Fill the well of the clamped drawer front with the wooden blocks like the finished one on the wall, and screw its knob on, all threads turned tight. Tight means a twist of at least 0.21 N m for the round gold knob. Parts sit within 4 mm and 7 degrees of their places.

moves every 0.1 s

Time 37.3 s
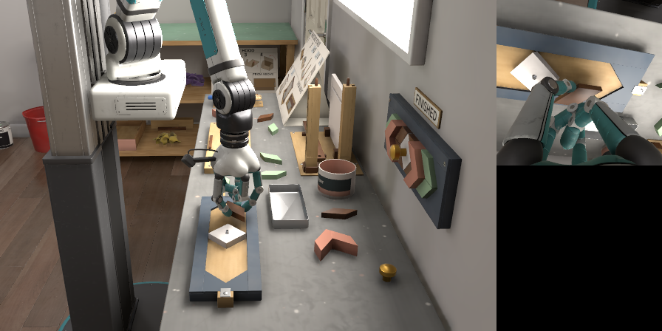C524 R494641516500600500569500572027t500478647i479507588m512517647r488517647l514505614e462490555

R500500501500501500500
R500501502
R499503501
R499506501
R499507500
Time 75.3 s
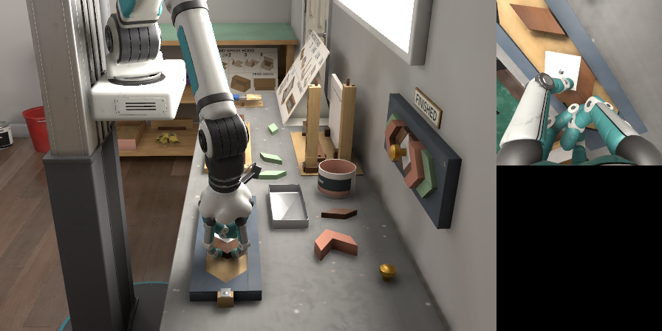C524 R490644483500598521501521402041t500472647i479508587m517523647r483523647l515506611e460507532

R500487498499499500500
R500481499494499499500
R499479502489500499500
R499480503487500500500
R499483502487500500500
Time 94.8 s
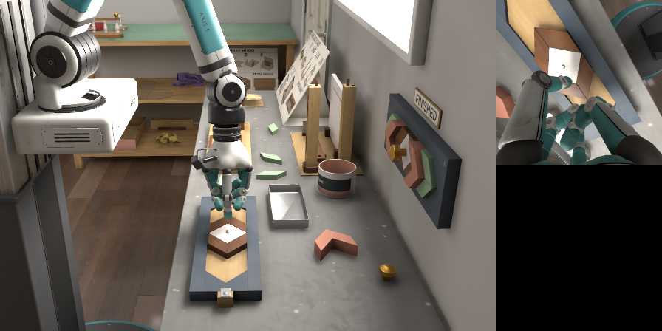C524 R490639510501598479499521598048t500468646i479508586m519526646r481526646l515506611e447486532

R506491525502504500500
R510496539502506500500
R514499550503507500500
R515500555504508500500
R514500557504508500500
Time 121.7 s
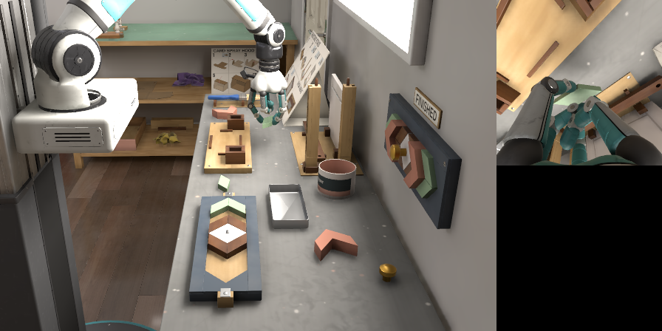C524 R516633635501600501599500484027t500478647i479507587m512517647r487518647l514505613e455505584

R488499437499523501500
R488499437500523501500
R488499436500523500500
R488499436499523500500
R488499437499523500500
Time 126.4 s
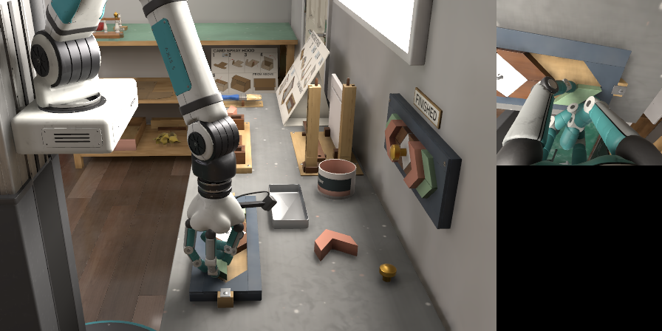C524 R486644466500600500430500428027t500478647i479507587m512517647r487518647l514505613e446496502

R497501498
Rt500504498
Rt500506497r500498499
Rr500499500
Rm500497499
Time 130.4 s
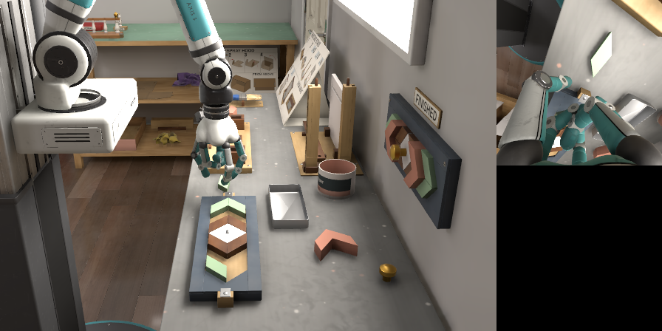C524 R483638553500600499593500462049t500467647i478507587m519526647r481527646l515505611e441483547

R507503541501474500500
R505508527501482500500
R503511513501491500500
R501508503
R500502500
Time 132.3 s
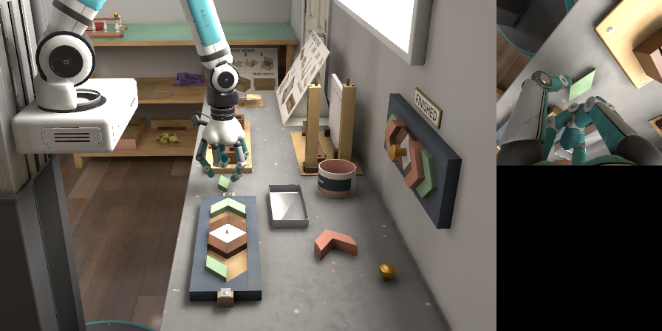C524 R486645566500600500599500489049t500467647i478507587m519526647r481527646l515505612e448487554

R499514499l504501494
R499512499
R499509499
R499504499
R499501499
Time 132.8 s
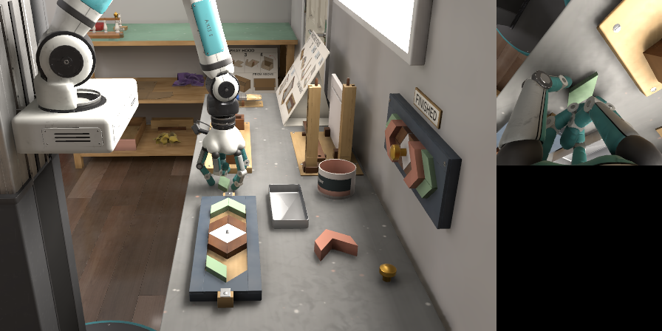C524 R486650566500600500599500489049t500467647i478507588m519526647r481527646l515504613e453491556

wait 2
Rt500504502m498497501r502497501
hold
Rt500505501
Rt500508499m498497501r502497501
Rt500509498r502497501
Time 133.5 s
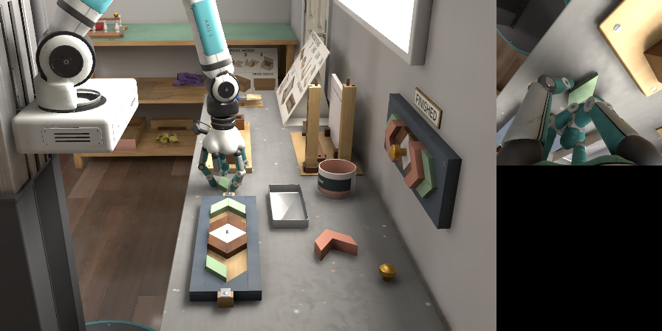C524 R486650566500600500599500489042t500472649i478507588m517524648r483524647l515504613e453491556

Rm498497500r502497500
Rt500503499m497496499r503496499
Rm497495499r503495499
Rm497495499r503495499
Rt500503498m497495498r503495498
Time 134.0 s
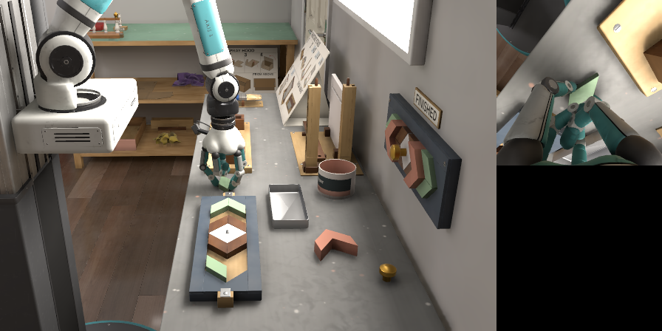C524 R486650566500600500599500489030t500479647i478507588m514520648r486520648l515504613e453491556

Rt500505497m496495497r503494497
Rt500506497m496494497r503493497
R499498499i501500504m498496498r501496498l502501496
R499491499
R500482497m500496499r501496499
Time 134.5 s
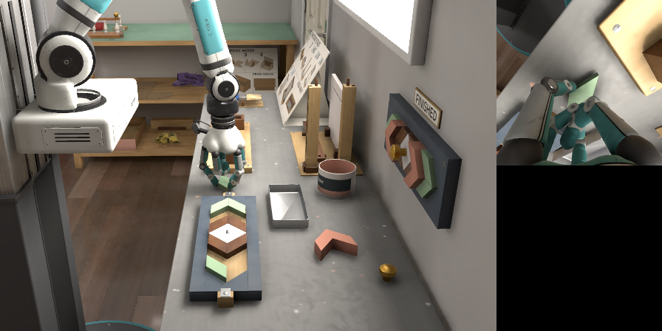C524 R486649566500600500599500489027t500478647i479507588m512518647r488518647l515505613e452490556

R502474487500502500500r500496499l502501496
R504471474500505500500
R508480457500508500500m500495499
R511492444500511500500
R513498438500512500500
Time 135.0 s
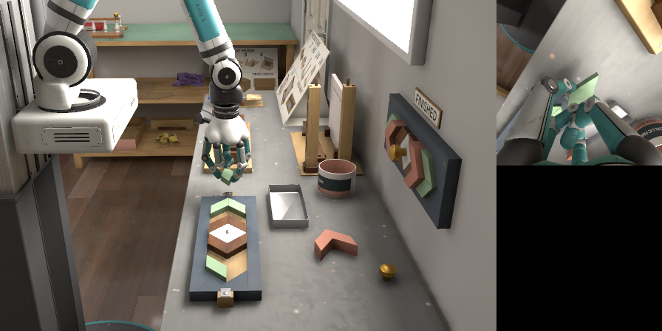C524 R489638549500600500598500478027t500478647i478507588m512518647r487518647l514505613e444484545

R513500437500512500500
R513500437499512500500
R512500437499512500500
R511500437499512500500
R510500436499512500500
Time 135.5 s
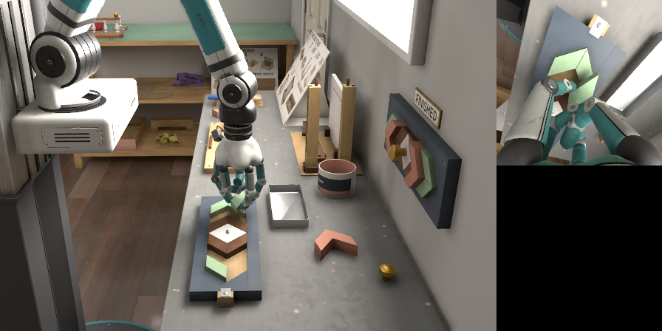C524 R496638515500600501590500457027t500478647i478507588m513518648r487518647l514505613e447487529

R508500436499512500500
R506500436499513500500
R502500436499513500500
R497500437499512500500
R492500442499511500500
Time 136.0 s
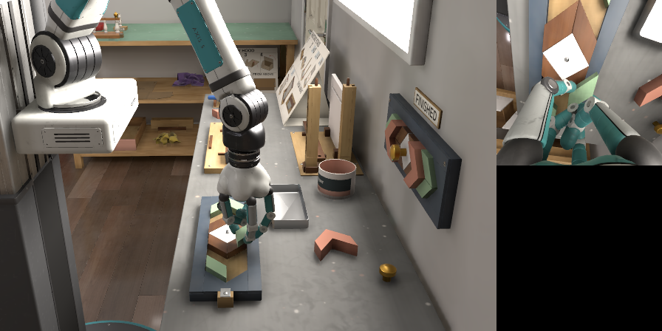C524 R498638481500600501578501437027t500478647i478507588m513518648r487518647l514505613e449492512

R490501451499509500500
R491506468499506500500
R495509483499504500500
R498507494
hold
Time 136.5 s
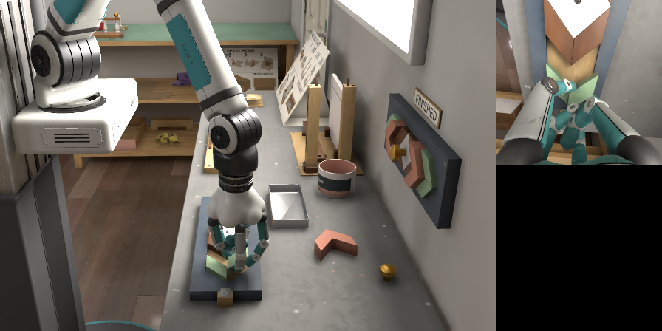C524 R495641465500600501571501429027t500478647i478507588m513518648r487518647l514505613e449497504

R499499501
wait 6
R499499501
hold
R499499501
hold
hold
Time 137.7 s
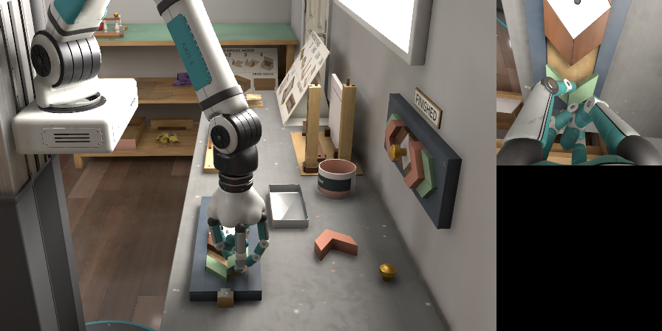C524 R495641466500600500571500429027t500478647i478507588m513518648r487518647l514505613e449496504

R499500500
R499501500500499500500
R499503500
R499504500
R499504500
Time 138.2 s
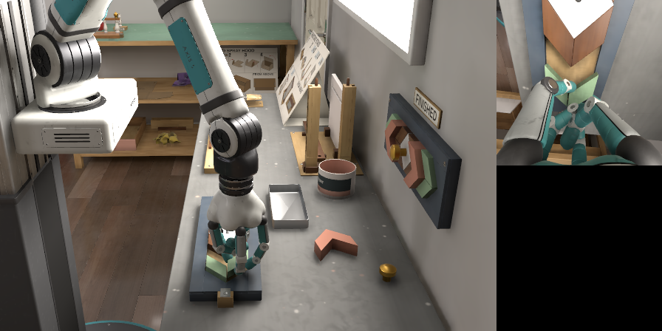C524 R495643465500600500571500430027t500478647i478507588m513518648r487518647l514505613e449497503

R499503500
R497501501
R496500501
R497501500
R499503500
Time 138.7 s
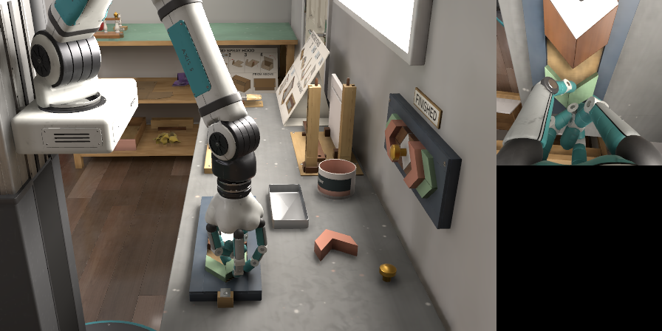C524 R494644465500600500571500430027t500478647i478507588m513518648r487518647l514505613e450498503

R499503498
R499501497
Rt500504498m500498499r501498499
Rr502497499
Rt500505498
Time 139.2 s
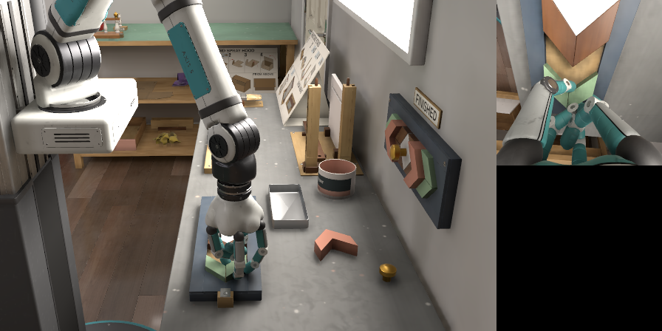C524 R495645465500600500571500430027t500478647i478507588m513517647r488517647l514505613e450499502

Rm499498500r501496499
Rt500497500m501502500r498501500
hold
Rt500497500
Rt500497500r498501500
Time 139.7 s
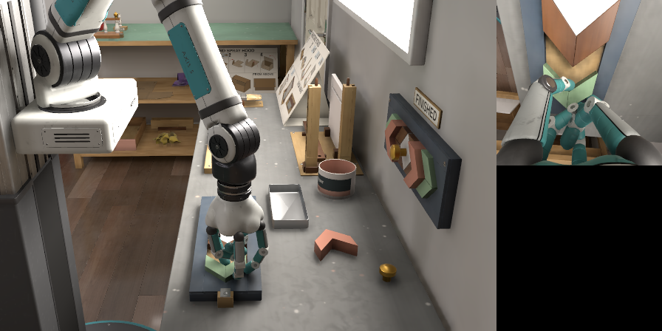C524 R495645465500600500571500430031t500473647i478507588m513518646r487518646l514505613e450499502

Rt500497500m501501500
Rt500497500
Rt500498499m502501500r499502500
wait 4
R499490500t500493501i502499506m506509501r494509501l506502486
R499481502m504508500r495509500
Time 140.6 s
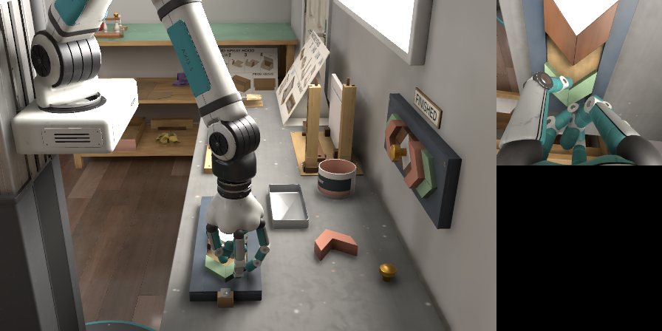C524 R495642465500600500571500430043t500467647i478507587m517522646r484523646l515505612e449498503

R499471510t500495500m505509500r494509500l506502486
R498466522r496504500l506502486
R498475540500501500500t500501499r498501500
R497488556500502500500t500501500m501501500
R497497563500502500500
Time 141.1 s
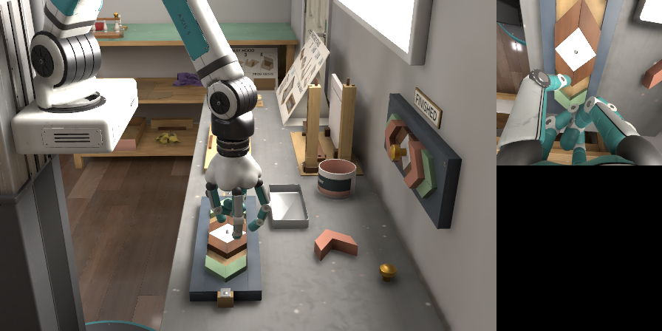C524 R494631484500600500570500429054t500465647i479507587m521528646r479528646l515505611e442488515

R497499564500502500500
R497499564501502500500
R496499564501502499500
R496500564
R497500563501502500500
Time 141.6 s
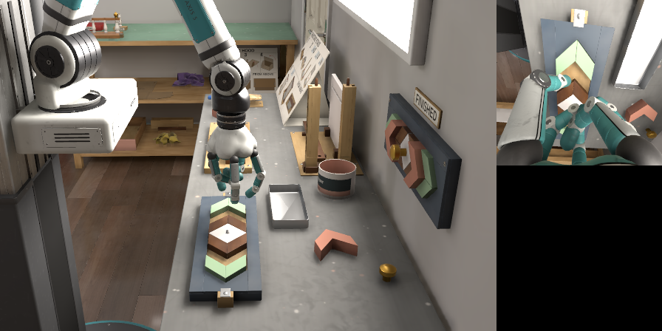C524 R493631516501600499568499427054t500465647i479507587m521528646r479528646l515505611e439483531

R497499563
R497499564501502500500
R497500564
R497500563501502500500
R497499563
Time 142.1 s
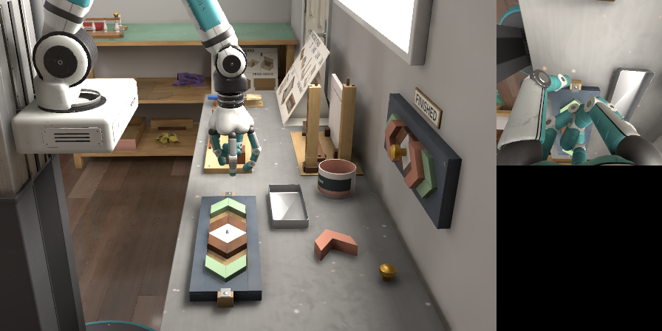C524 R491631553500600499565499424054t500465647i479507587m521528646r479528646l515505611e438482545

R497499564502502500500
R497500564502502500500
R498500564501502500500
R498499563501502500500
R497499563501502500500
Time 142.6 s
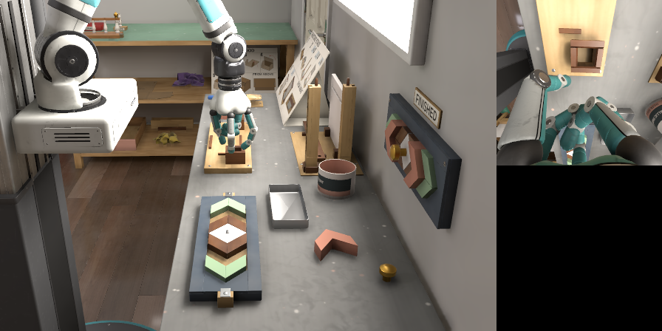C524 R490631588500600499562499422054t500465647i479507587m521528646r479528646l515505611e439484559

R497499564502502500500
R498500564502502500500
R498500564501502500500
R498499564
R497499563501502500500
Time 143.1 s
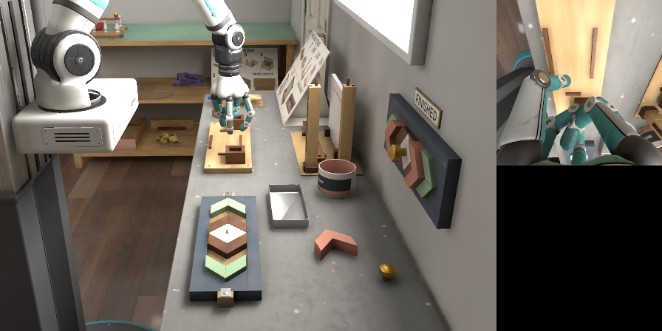C524 R488631623500600499559499420054t500465647i479507587m521528646r479528646l515505611e440490575

R497499563
R497499563501502500500
R497499563501502500500
R497499563501502500500
R497499562
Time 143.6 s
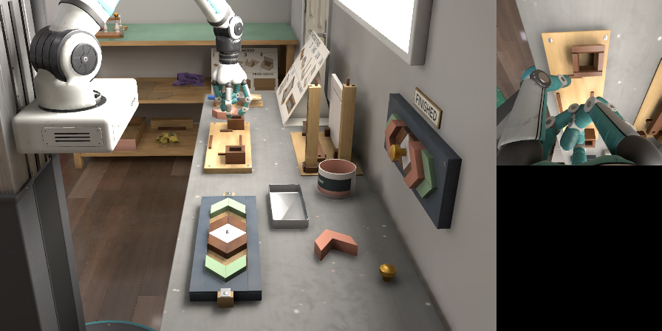C524 R487631658500600499556499417054t500465647i479507587m521528646r479528646l515505611e441501592

R496499562501502500500
R496499562501502500500
R497499563501502500500
R497500561
R497506554501501500500
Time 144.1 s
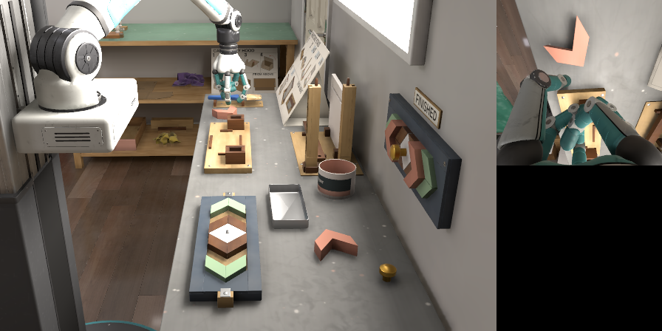C524 R486632692500600499554499416054t500465647i479507587m521528646r479528646l515505611e442521610

R497513544501502499500
R498517527
R500516511
R500509501
hold
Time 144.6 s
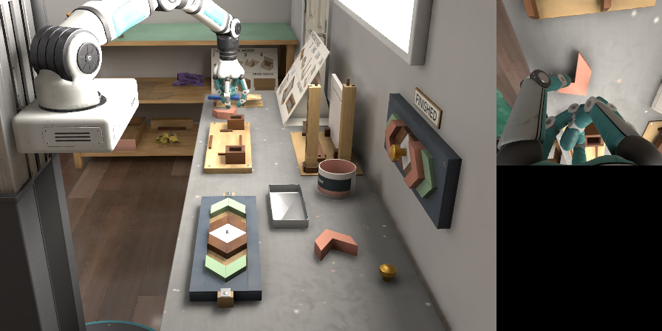C524 R485639702500600499552499415054t500465647i479507587m521528646r479528646l515505611e442538617

hold
hold
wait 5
R499498498
hold
R499498498
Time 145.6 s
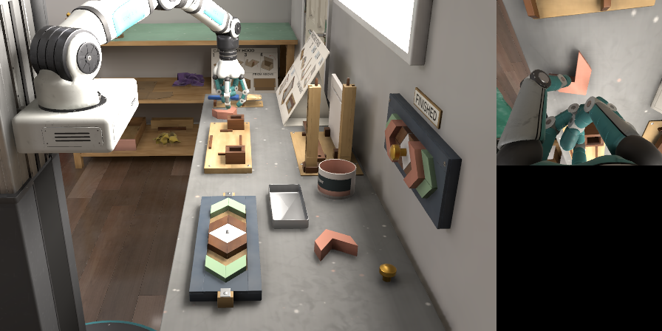C524 R485639701500600500552500415054t500465647i479507587m521528646r479528646l515505611e442537617

hold
hold
R499504499i501499506l504501493
R499509499
R499513499l504501493
R499513499l504501493
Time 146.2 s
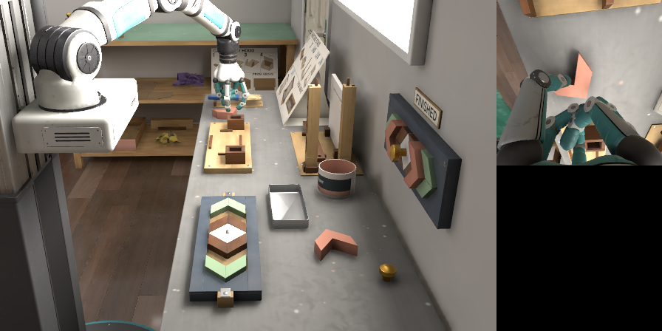C524 R485643701500600500552500415054t500465647i479507587m521528646r479528646l515505611e443539618

R499512498
R499508498l504501493
R499504499l504501494
R499500499
hold
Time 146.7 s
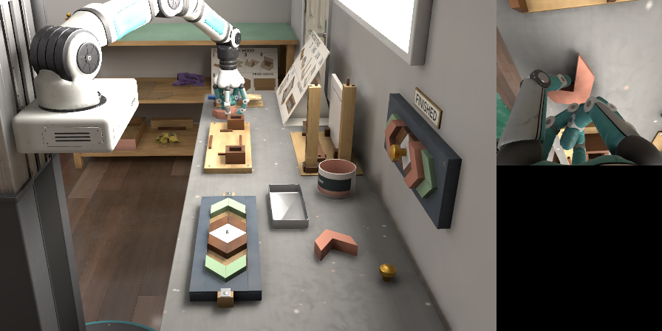C524 R485647701500600500552499415054t500465647i479507587m521528646r479528646l515505612e443542618

hold
Rt500504502m498497501r502497501
hold
Rt500506501
Rt500509499m498497501r502497501
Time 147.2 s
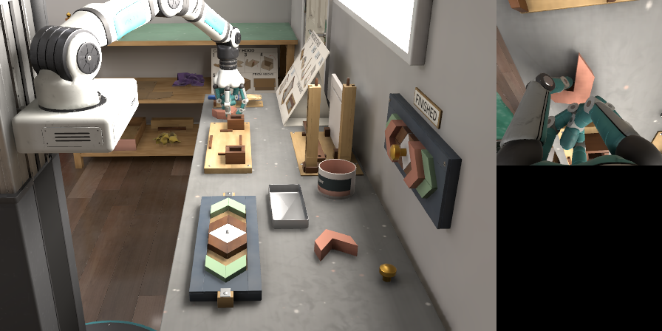C524 R485647701500600500552500415046t500470649i479507587m519526647r481526647l515505612e443542618

Rt500508498m498497501
Rm498497500r502497500
Rt500503499m497496500r503496500
Rm497496499r503496499
Rm497496499r503496499
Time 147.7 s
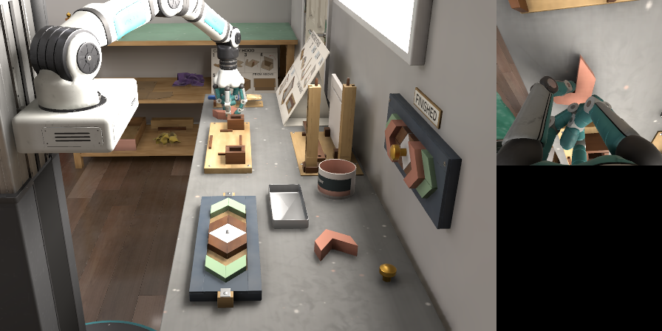C524 R485647701500600500552500415034t500477647i479507587m516521648r485521648l515505612e443542618

Rm497496499r503496499
Rt500502499m496495498r504495499
Rt500503498m495495498r504495498
R499497499t500502499i501500504m496497498r503497498l502501496
R499491499t500503498r503498498
R499482498t500505498m496498498r504498498
R499469495500498500500t500506498m495498498r505498498l502501496
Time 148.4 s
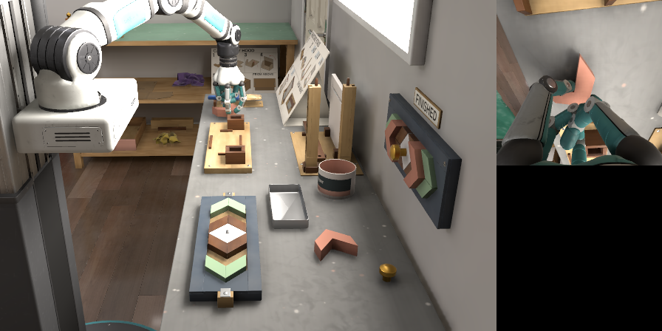C524 R485644701501600500552500415032t500477647i479507587m514519647r485519647l514505613e443540618

R499461488500495500500t500506497
R500468472500489500500
R500481457500484501500
R501490447500480501500
R501494442500477500500
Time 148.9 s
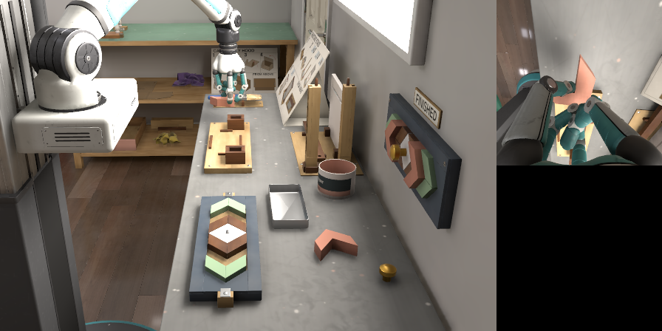C524 R486631685500600500571500429031t500478646i479507587m514520647r486520647l514505613e442517607

R501497439499475500500
R500499438499475500500
R500499438500475500500
R500499438500475500500
R501499438499475500500
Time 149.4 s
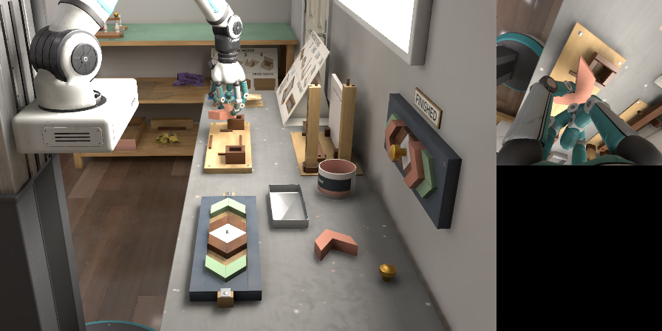C524 R486630652500600501595500469031t500478646i479507587m514520647r486520647l514505613e441499590

R501499439499475500500
R501499439499475500500
R501499439499475500500
R501499438499475500500
R500498438499475500500
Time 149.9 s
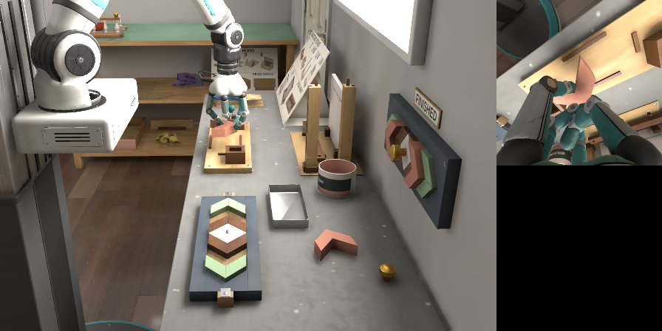C524 R487630619500600500599500515031t500478646i479507587m514520647r486520647l514505613e440489574

R500498438499475500500
R501499439500475499500
R501500439500475499500
R501499439499475500500
R501499438499475500500
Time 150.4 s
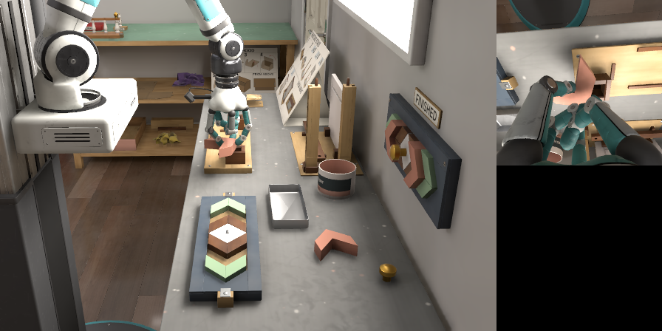C524 R488630589500600501584499554031t500478646i479507587m514520647r486520647l514505613e438483559

R501499438499474500500
R501499438499474500500
R501499439499475500500
R501499439499475499500
R502499438499475499500
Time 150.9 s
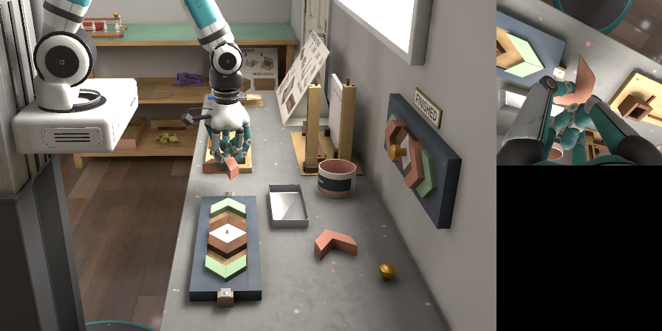C524 R489630553500600501546499589031t500478646i479507587m514520647r486520647l514505613e436481545

R502499438499475500500
R502500438499475500500
R502505444499477500500
R501512452498481500500
R501516467498487499500
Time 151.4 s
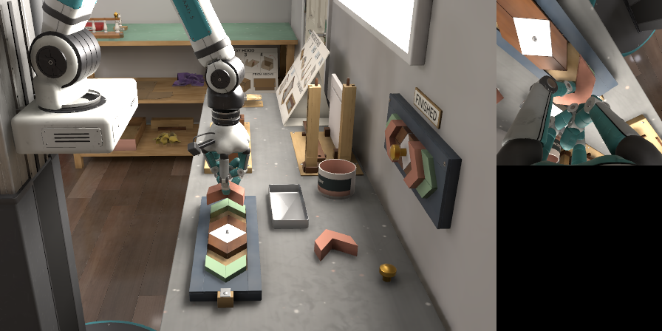C524 R489633522500600501505499600031t500478646i479507587m514520647r486520647l514505613e439482533

R501517484499494500500
R501513495499498500500
hold
hold
hold
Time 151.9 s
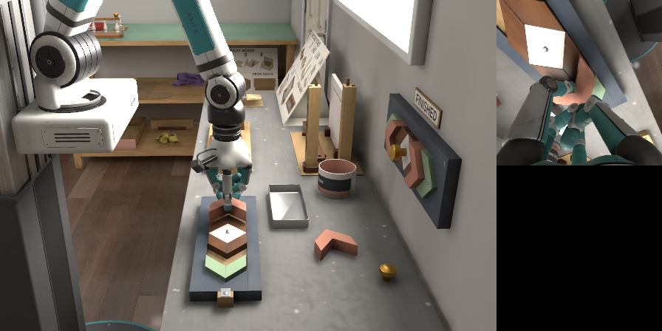C524 R490638518500600500499500600031t500478646i479507587m514520647r486520647l514505613e444485530

hold
hold
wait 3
R499500500
R499500501
hold
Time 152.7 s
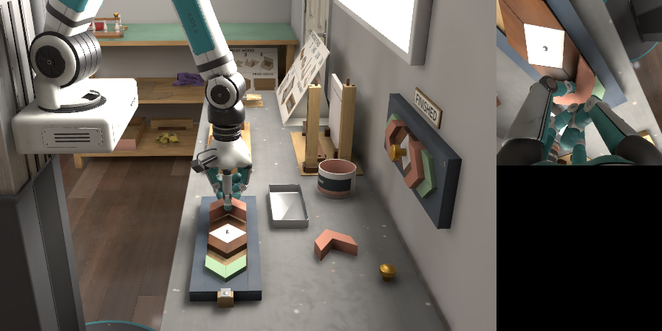C524 R490639519500600500499500600031t500478646i479507587m514520647r486520647l514505613e445485530

hold
hold
R499499501496499500500
R498500504493499500500
R498501505492499500500
R499502503493500500500
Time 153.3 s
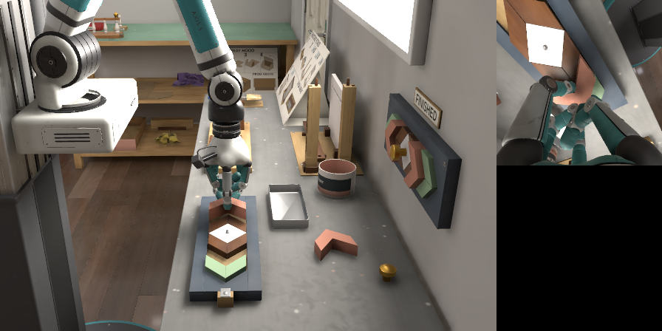C524 R489639520500600491498509600031t500478646i479507587m514520647r486520647l514505613e445485533

R499501504496500499500
R499500506
R499500503502500500500
R499502499504500501500
R499503496507500502500
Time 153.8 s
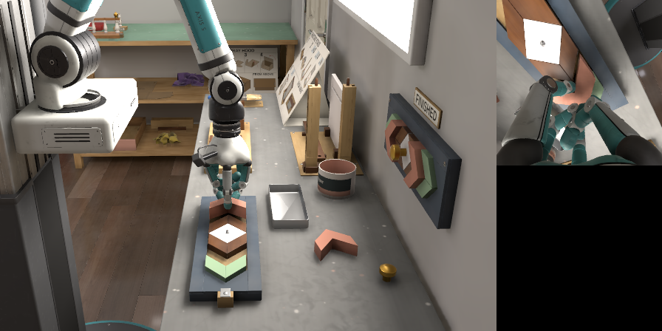C524 R489640521500600491498509600031t500478646i479507587m514520647r486520647l514505613e446486534

R500503496508500503500
R500503496506500503500
R500503497504500503500
R500502498
R501500499
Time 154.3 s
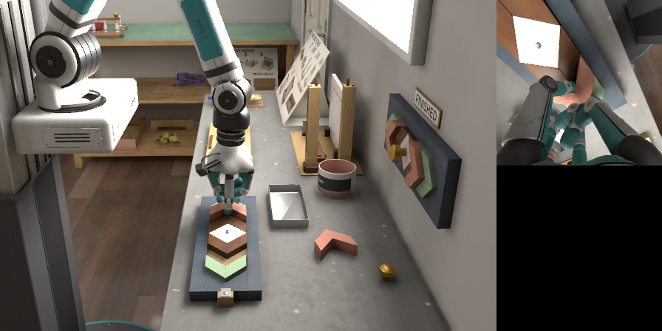C524 R490642520495600500498500600031t500478646i479507587m514520647r486520647l514505613e449488530

R499500500500500497500
R497501500500500495500
R497501500500500496500
R498500500500500498500
hold
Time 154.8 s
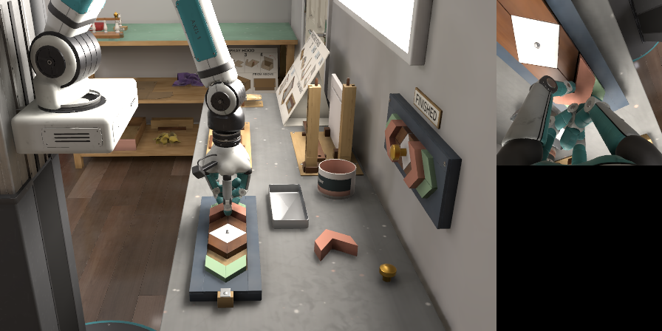C524 R489642520500600500498500600031t500478646i479507587m514520647r486520647l514505613e448487530

hold
Rt500497499m501502500r499502500
hold
hold
Rt500497500m501502500r499502500
